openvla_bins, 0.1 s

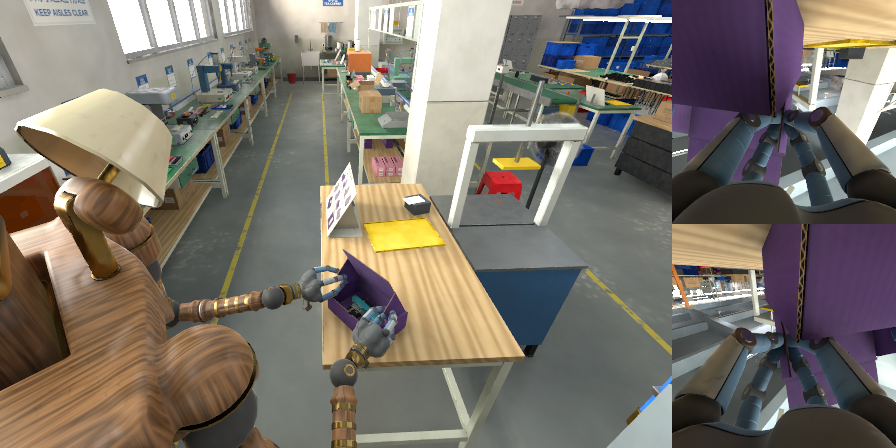R 184 320 1133, 57 -40 72, -55 -83 -2, 9, tips 0 -13 178, 13 2 179, 1 15 179, -12 -1 179. L 23 215 1294, 90 -20 40, -34 27 90, 2, tips 0 10 178, 11 -2 179, 1 -12 179, -11 0 178. Base. Camera 1019, 0 -84 -54

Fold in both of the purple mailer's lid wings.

128 128 128 128 128 128 17 128 126 128 131 128 128 128 130 128 125 128 128 128 128 128 128 128 128 0 128 128 128 128 128 128 128 128 128 128 128 128 128 128 128
